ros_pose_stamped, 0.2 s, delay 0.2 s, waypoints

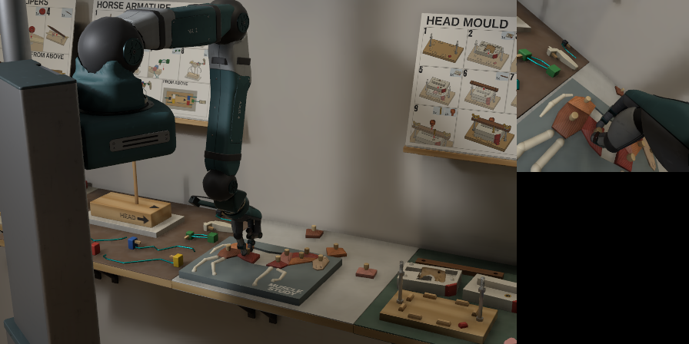R 443 180 42, 2 3 -100, 93 37 3, 2, tips 15 34 124, 16 58 126, 7 44 69. Camera -473 -1338 820, 50 80 -31, 84 -54 -2
pose: {position: {x: 0.4431, y: 0.1801, z: 0.0421}, orientation: {x: 0.562, y: 0.827, z: 0.018, w: 0.001}}
gripper: {position: 0.0024}
thumb: {thumb_x: 0.0148, thumb_y: 0.0336, thumb_z: 0.1240}
index: {index_x: 0.0160, index_y: 0.0581, index_z: 0.1260}
middle: {middle_x: 0.0067, middle_y: 0.0440, middle_z: 0.0685}

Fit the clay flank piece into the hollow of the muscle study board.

pose: {position: {x: 0.4430, y: 0.1802, z: 0.0418}, orientation: {x: 0.561, y: 0.827, z: 0.018, w: 0.001}}
gripper: {position: 0.0071}
thumb: {thumb_x: 0.0148, thumb_y: 0.0296, thumb_z: 0.1240}
index: {index_x: 0.0160, index_y: 0.0621, index_z: 0.1260}
middle: {middle_x: 0.0067, middle_y: 0.0439, middle_z: 0.0689}
